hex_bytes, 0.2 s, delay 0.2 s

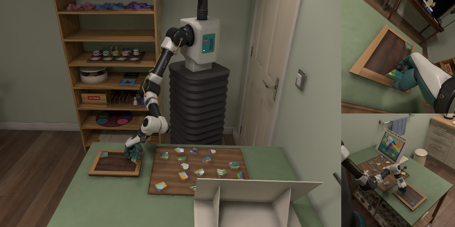R -199 862 1103, 4 100 -1, -99 4 15, 26, tips 15 18 124, 15 75 125, 7 44 73, -10 41 64, -22 41 57. Base. Camera 898, 0 48 88, 100 1 0

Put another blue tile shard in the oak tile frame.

8037F7780800800800BA5800800800800800800800800800800800800800800800800800800
